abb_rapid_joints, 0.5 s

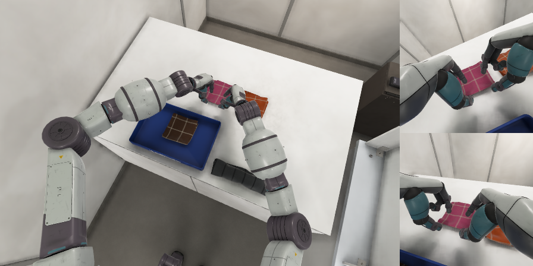R joints 90 9 -57 67 44 -55 56, 938 180 878, -3 52 -86, 100 5 0, 26, tips 21 26 153, 22 90 155, 9 55 93. L joints 113 46 -95 78 72 -44 46, 933 262 875, -1 -23 -97, -100 -3 1, 26, tips 21 -26 153, 22 -90 155, 9 -54 92. Torso joints 408. Base. Camera 419 6 1847, 30 20 -93, 45 -89 -4
T_ROB_R: MoveAbsJ [90.5,8.6,-57.1,67.1,44.3,-55.0,55.7], vmax, fine, tool0;
T_ROB_R: g_MoveTo 25.9;
T_ROB_R: Set_thumb [21.4,26.1,153.1];
T_ROB_R: Set_index [22.2,90.1,154.8];
T_ROB_R: Set_middle [8.8,54.7,92.7];
T_ROB_L: MoveAbsJ [113.2,46.3,-94.7,78.4,72.4,-44.0,46.4], vmax, fine, tool0;
T_ROB_L: g_MoveTo 25.7;
T_ROB_L: Set_thumb [21.3,-25.8,152.9];
T_ROB_L: Set_index [22.1,-89.7,154.6];
T_ROB_L: Set_middle [8.9,-54.1,92.4];
Set_torso [407.7];
Set_base [0.0,0.0,0.0];

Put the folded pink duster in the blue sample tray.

T_ROB_R: MoveAbsJ [90.5,8.1,-56.7,64.7,44.8,-53.7,54.2], vmax, fine, tool0;
T_ROB_R: g_MoveTo 25.7;
T_ROB_R: Set_thumb [21.6,26.3,153.1];
T_ROB_R: Set_index [22.3,89.6,154.8];
T_ROB_R: Set_middle [8.8,54.7,92.8];
T_ROB_L: MoveAbsJ [112.7,44.6,-94.6,76.3,71.8,-43.7,46.1], vmax, fine, tool0;
T_ROB_L: Set_thumb [21.4,-25.6,152.9];
T_ROB_L: Set_index [22.1,-89.8,154.6];
T_ROB_L: Set_middle [8.9,-53.4,92.0];
Set_base [0.0,-0.1,0.0];
